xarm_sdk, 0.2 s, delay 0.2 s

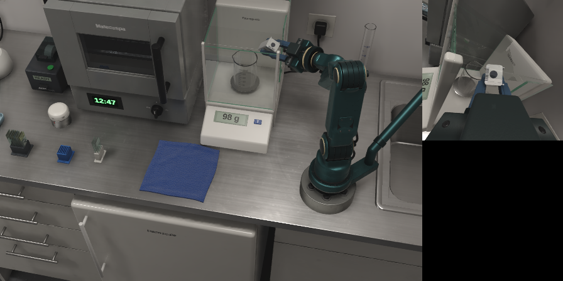R 360 -53 241, 93 20 -30, 33 -81 49, 24. Camera -591 707 1299, 55 -32 -77, -54 -84 -3
arm.set_servo_cartesian([359.7, -53.1, 240.8, 121.9, -54.9, 75.2])
arm.set_gripper_position(252)

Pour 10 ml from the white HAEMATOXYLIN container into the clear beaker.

arm.set_servo_cartesian([391.1, -44.5, 233.4, 104.1, -44.4, 95.6])
arm.set_gripper_position(200)
